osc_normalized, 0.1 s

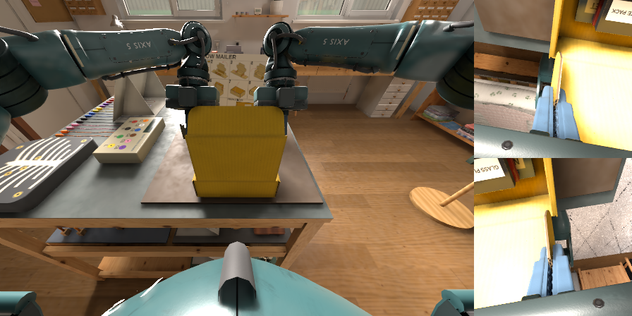R 419 -99 184, -51 -3 -86, 8 -100 -1, 3. L 421 103 186, -51 5 -86, -10 -100 0, 3. Base. Head 0 42. Camera 113 0 409, 74 0 -67, 0 -100 0

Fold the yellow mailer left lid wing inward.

[-0.005, -0.028, 0.003, 0.007, 0.000, -0.177, 1.00, 0.003, 0.031, -0.003, -0.004, -0.011, 0.178, 1.00, 0.000, 0.000, 0.000, 0.000, 0.000]
